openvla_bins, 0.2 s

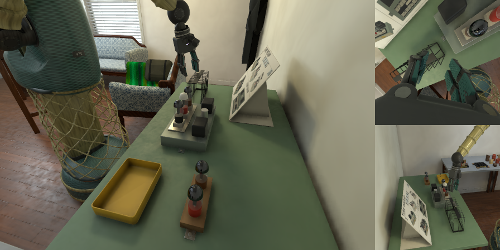R 9 -260 842, 19 75 63, -88 41 -22, 50. Camera 440, 0 -84 -54

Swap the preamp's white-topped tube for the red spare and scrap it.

120 139 114 112 113 108 113
